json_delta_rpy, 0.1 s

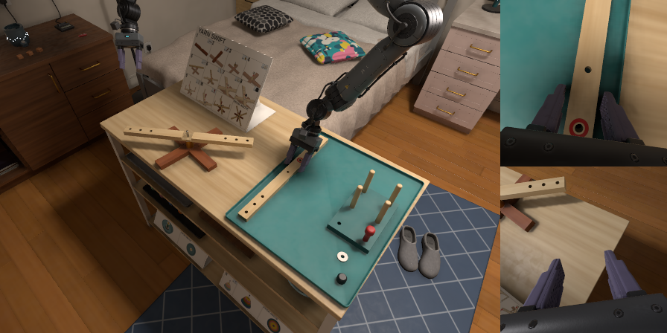R 386 -362 186, 49 37 -79, 60 -80 0, 56. L 274 379 25, 50 -1 -87, -2 -100 0, 49. Base. Camera 948 739 825, -52 -44 -74, -64 76 0

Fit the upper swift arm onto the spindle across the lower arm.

{"left": {"grip": 0.13}}
